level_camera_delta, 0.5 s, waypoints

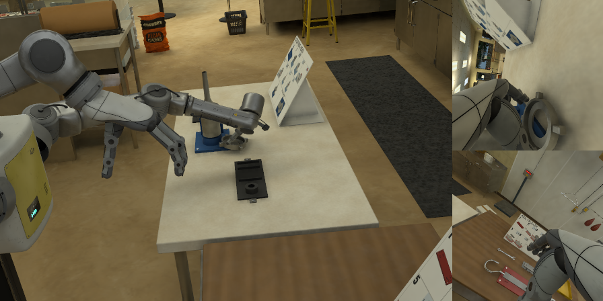R -180 404 772, 0 100 0, 100 0 1, 104, tips 9 -10 133, 25 112 135, 7 113 135, -11 113 131. L -50 872 1841, -59 80 14, -29 -4 -96, 104, tips 9 10 133, 25 -108 136, 7 -112 135, -11 -43 71. Base. Camera 1794, -4 45 89, 100 10 0

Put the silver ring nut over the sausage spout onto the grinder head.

R500500500t500500500 L497519500500500501500t500500500i501493498m500500500r500500500 B500500500
